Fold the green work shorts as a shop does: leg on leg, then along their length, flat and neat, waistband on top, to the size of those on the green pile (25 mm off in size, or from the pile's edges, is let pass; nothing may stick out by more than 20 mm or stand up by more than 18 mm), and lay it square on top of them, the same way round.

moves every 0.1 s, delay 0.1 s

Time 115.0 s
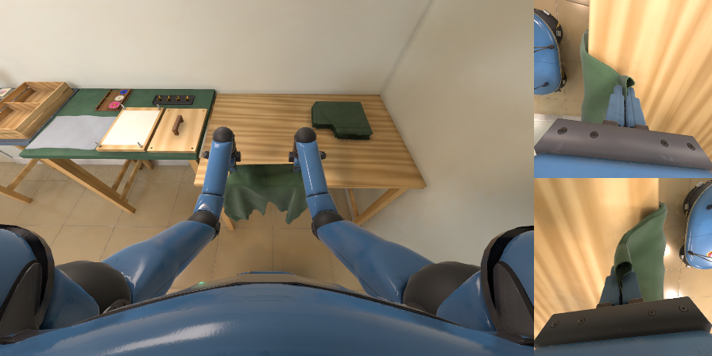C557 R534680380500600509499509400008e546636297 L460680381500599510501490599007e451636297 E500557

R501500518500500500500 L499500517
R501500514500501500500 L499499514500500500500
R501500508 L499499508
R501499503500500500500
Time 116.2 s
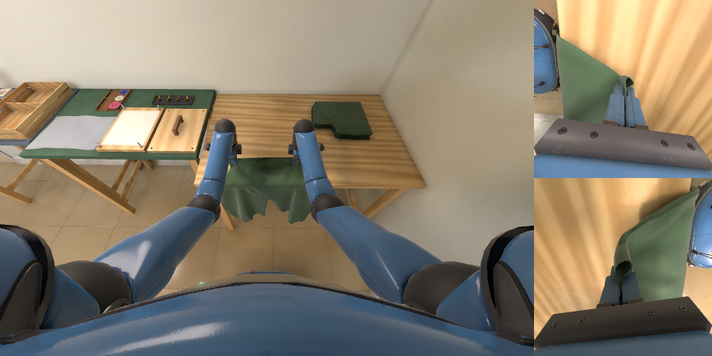C557 R534680389500600508499508400008e545629306 L460680389500600509501491600007e452630305 E500557

B513500500
B516500499
B519500499
B521500500
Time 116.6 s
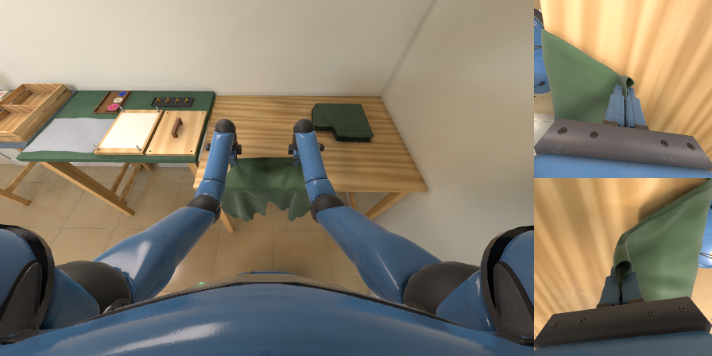C557 R534680389500600508499508400008e545629307 L460680389500600509501491600007e452630306 E500557

B523500500
B526500499
B528500499
B529500500
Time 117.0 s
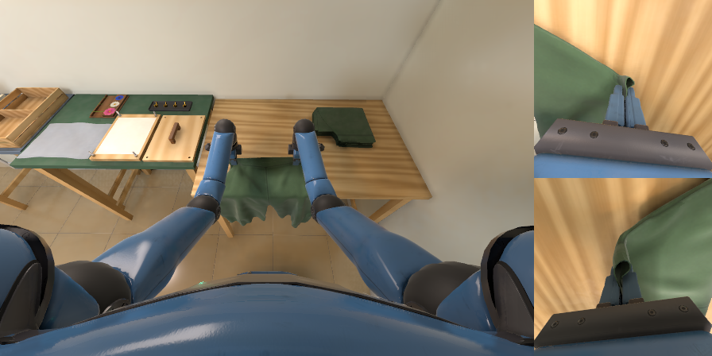C557 R534680389500600508499508400008e545629307 L460680389500600509501491600007e452630307 E500557

B531500500
B532500499
B532500499
B533500500
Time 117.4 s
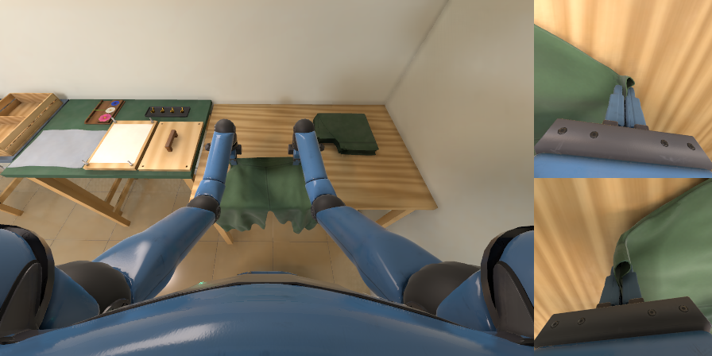C557 R534681389500600508499508400008e545629307 L460680389500600509501491600007e452630307 E500557

B533500500
B533500499
B532500499
B531500499
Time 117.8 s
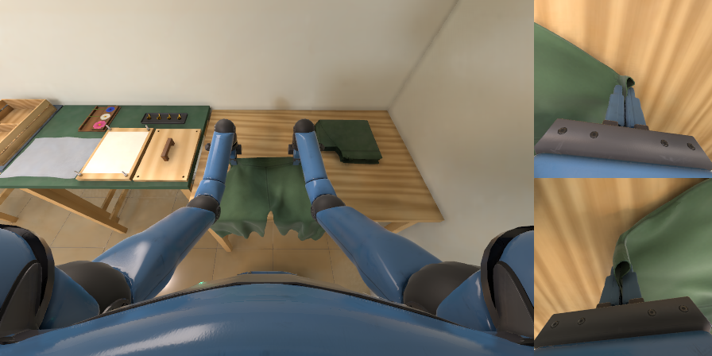C557 R534681389500600508499508400008e545629307 L460680389500600509501491600007e452630307 E500557

B530500499
B529500500
B527500500
B525500499
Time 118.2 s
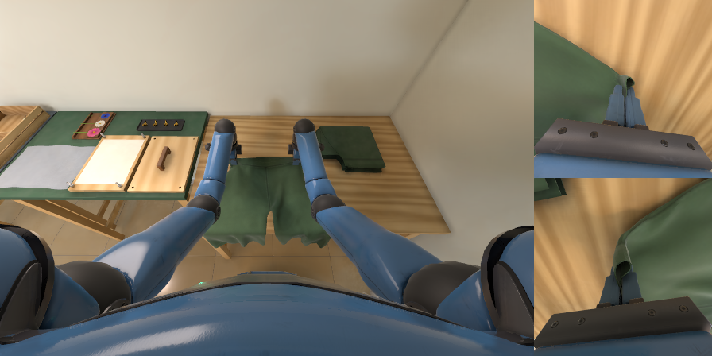C557 R534681389500600508499508400008e545629307 L460680389500600509501491600007e452630306 E500557

B523500499
B520500500
B517500500
B515500500
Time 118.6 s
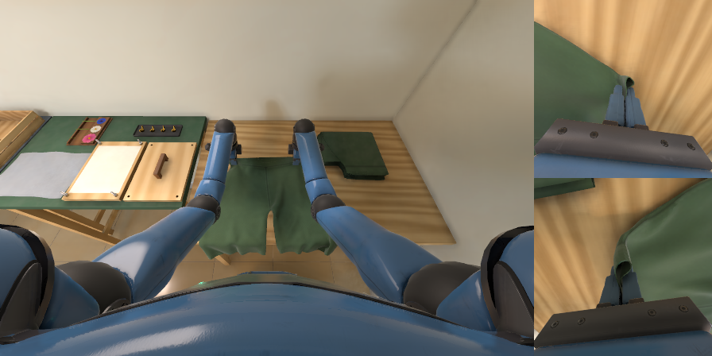C557 R534681389500600508499508400008e545629305 L460681389500600509501491600007e452630305 E500557

B512500500
B509500500
B506500500
hold
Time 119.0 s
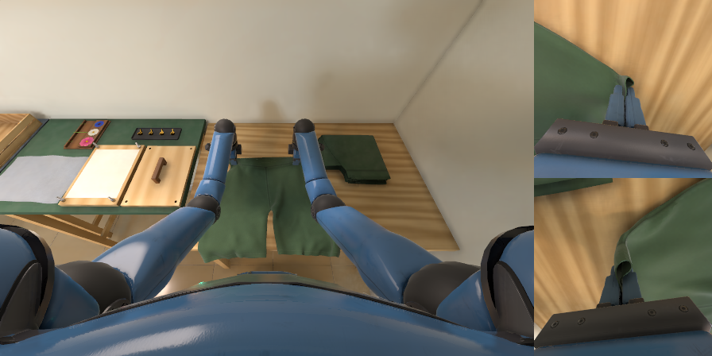C557 R534681389500600508499508400008e545629305 L460681389500600509501491600007e452630305 E500557

hold
hold
hold
hold
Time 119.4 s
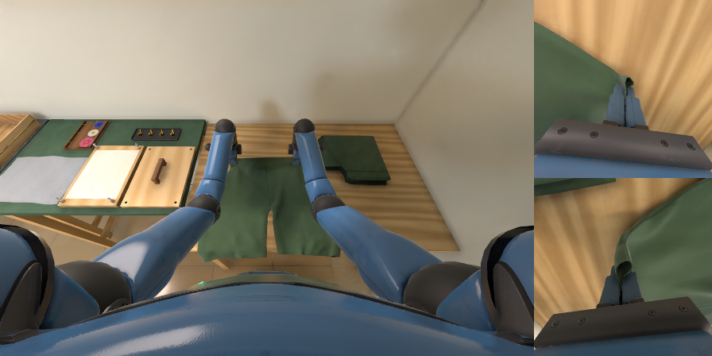C557 R534680389500600508499508400008e545629306 L460680389500600509501491600007e452630305 E500557

hold
R500500500 L500499500
hold
hold
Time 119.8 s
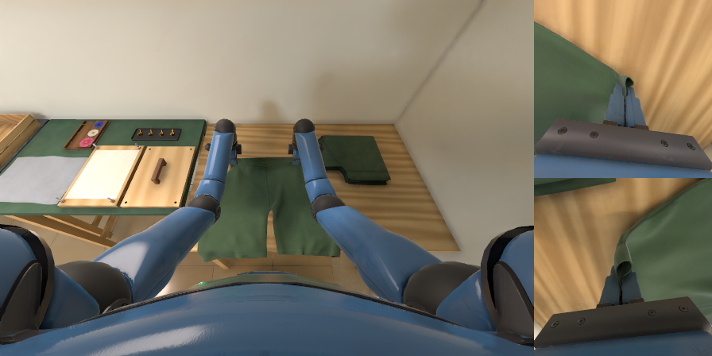C557 R534681389500600508499508400008e545629305 L460680389500600509501491600007e452630305 E500557

hold
hold
hold
B502500500
B506500500
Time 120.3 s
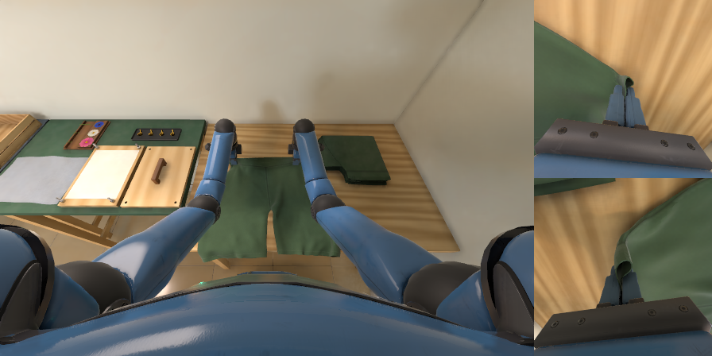C557 R534680389500600508499508400008e545629306 L460680389500600509501491600007e452630305 E500557

B512500500
B519500500
B524500500
B526500500
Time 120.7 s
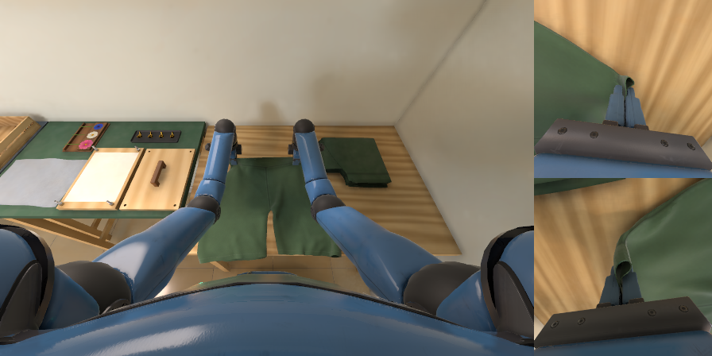C557 R534680390500600509499509400008e545629308 L460680390500600509501491600007e452630307 E500557

B527500500
B526500500
B523500500
B519500500
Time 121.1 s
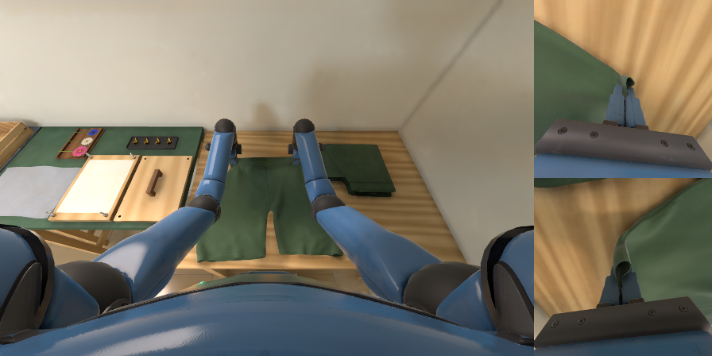C557 R534681389500600508499508400008e545629306 L460680389500600509501491600007e452630306 E500557

B514500500
B507500500
hold
hold
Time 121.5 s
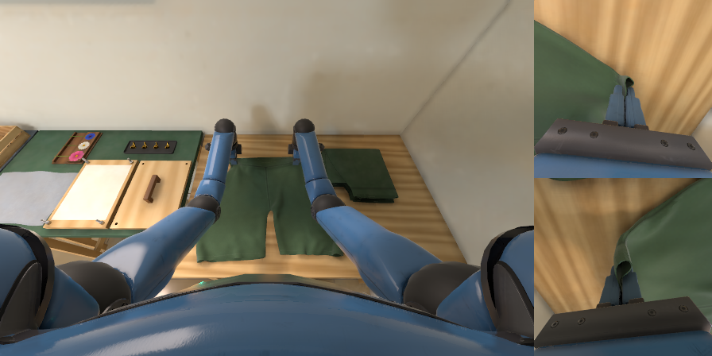C557 R534681389500600508499508400008e545629304 L460681389500600509501491600007e452630304 E500557

hold
hold
hold
hold
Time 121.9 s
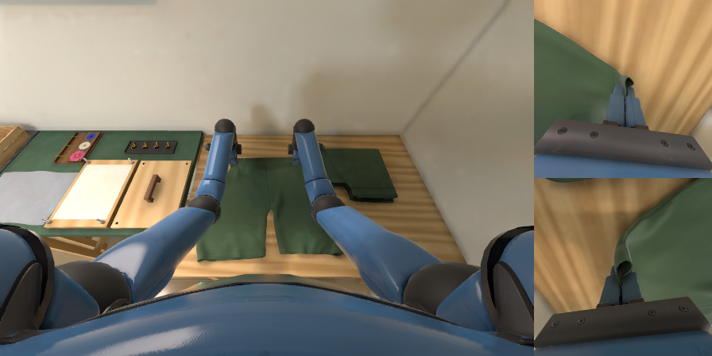C557 R534680389500600508499508400008e545629306 L460680389500600509501491600007e452630305 E500557

hold
hold
R500499499
R500501500499500500500 L500501499499500500500
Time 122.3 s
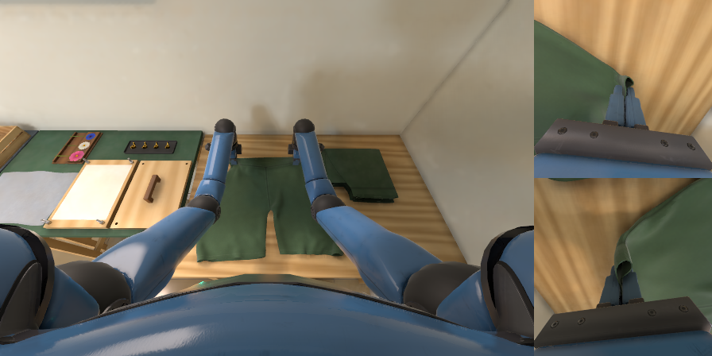C557 R534680389500600508499508400008e545629305 L460680389500600509501491600007e452630305 E500557

R500504501498500500500 L500504500497499500500
R500506501497499500500 L500506501497499500500
R500507501497499500500 L500507501497500500500
R500506501498500500500 L500508499497500500500
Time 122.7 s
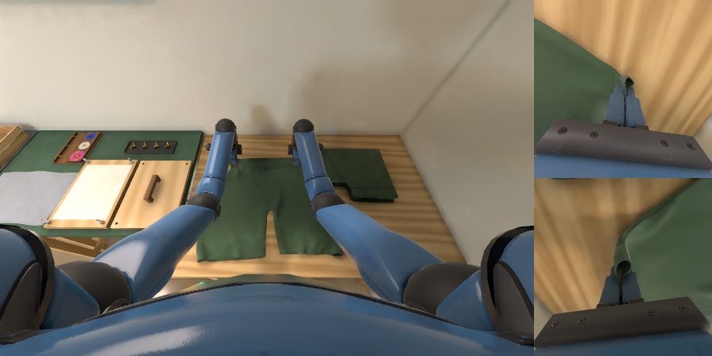C557 R534682389500600505500505400008e545628307 L460682389500600506500494600007e452628306 E500557

R500506500498500500500 L500506499497499500500
R500505500497499500500 L500504499497499500500
R501503500497499500540 L500504500498500500540
R501501500499500500540 L500503500499500500540
